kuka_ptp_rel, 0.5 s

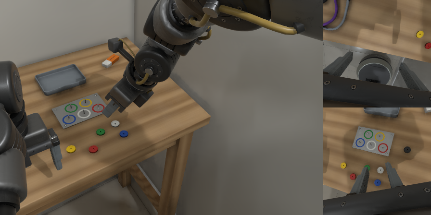R joints 92 -23 144 68 34 -11 -171, 700 -134 69, 45 23 -86, 45 -89 0, 40. L joints 36 -11 -12 72 -5 -109 20, 604 99 82, 0 0 -100, 0 -100 0, 110. Torso joints 814. Camera 228 105 574, 56 -45 -69, -57 -82 8

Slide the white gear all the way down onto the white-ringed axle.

R: PTP_REL {A1 0.98, A2 -0.24, A3 0.13, A4 1.08, A5 0.40, A6 -0.07, A7 -0.30}
L: PTP_REL {A1 0.22, A2 -0.19, A3 0.40, A4 0.75, A5 -0.76, A6 -0.99, A7 0.49}
SET_torso({t1 -23.9})
